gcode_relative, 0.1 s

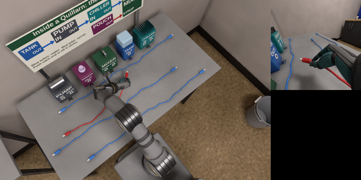R 520 -148 70, 51 -54 -67, -72 -69 0, 0, tips 14 31 105, 13 47 106, 5 37 56. Base. Camera 125 110 1139, 27 -23 -94, -61 -80 2

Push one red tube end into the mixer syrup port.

G91 G1 X4.8 Y-0.5 Z-1.8 A-0.1 B-0.1 C4.2 S0.0
